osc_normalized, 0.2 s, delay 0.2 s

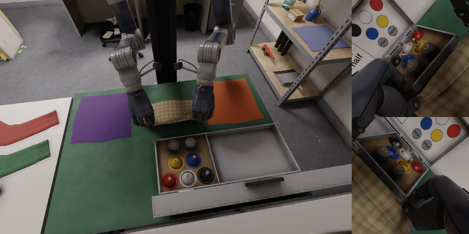R 556 -119 80, 9 -1 -100, 96 28 8, 0, tips 19 52 120, 23 56 127, 8 51 126, -12 47 122, -28 49 109. L 567 65 78, 10 -1 -99, -94 31 -10, 0, tips 16 -31 123, 20 -45 124, 3 -46 125, -12 -47 122, -27 -49 110. Base. Camera 904 -60 638, -53 7 -84, 14 99 -1

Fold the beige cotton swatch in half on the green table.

[0.065, -0.005, -0.046, 0.000, -0.078, 0.001, 1.00, 0.000, 0.000, 0.000, 0.000, 0.000, 0.000, 0.000, 0.000, 0.000, 0.000, 0.000, 0.000, 0.000, 0.000, 0.000, 0.064, 0.003, -0.048, -0.013, -0.075, 0.001, 0.99, 0.000, 0.000, 0.000, 0.000, 0.000, 0.000, 0.000, 0.000, 0.000, 0.000, 0.000, 0.000, 0.000, 0.000, 0.000, 0.000, 0.000, 0.000]
